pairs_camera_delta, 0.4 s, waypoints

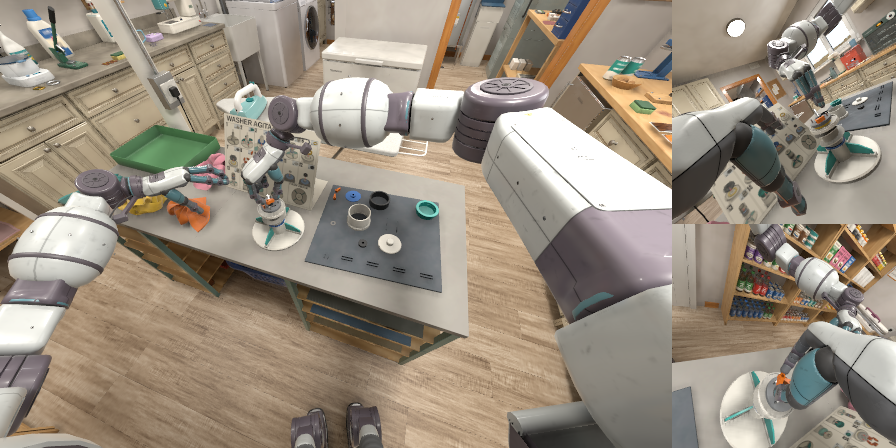R -211 -84 702, 0 61 79, -89 36 -28, 10, tips 21 37 153, 23 79 155, 9 56 79. L -413 -95 738, 52 27 81, -70 67 23, 119, tips 21 14 152, 30 -130 154, 6 -130 154. Base. Head -6 52. Camera 700, 0 -61 -79

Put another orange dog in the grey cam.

R: position x=+0 y=+2 z=+5 rotation rx=+0.3 ry=+0.1 rz=+0.1 grip=-10 thumb thumb_x=+1 thumb_y=+9 thumb_z=-2 index index_x=+1 index_y=-7 index_z=-2 middle middle_x=+0 middle_y=-1 middle_z=+1 | L: position x=+0 y=+0 z=+0 rotation rx=-0.3 ry=-0.5 rz=-0.1 thumb thumb_x=+0 thumb_y=+0 thumb_z=+0 index index_x=+0 index_y=+0 index_z=+0 middle middle_x=+0 middle_y=+0 middle_z=+0 | base forward=-1 left=+0 turn_left=+0.0 | head pan=+0.7 tilt=-0.8
